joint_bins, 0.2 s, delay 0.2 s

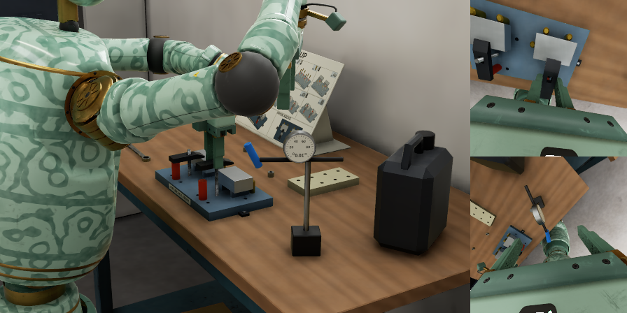R joints 149 67 -100 112 -120 147 -152, 397 -334 333, -1 0 -100, -61 -79 0, 110. L joints 96 6 -84 105 125 -120 -41, 405 -39 105, 0 0 -100, 1 -100 0, 25. Torso joints 224. Base. Camera -329 -1454 716, 45 82 -35, 87 -49 -1

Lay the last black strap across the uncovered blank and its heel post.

128 128 128 128 128 128 128 255 126 128 127 128 125 129 127 0 128 128 128 128
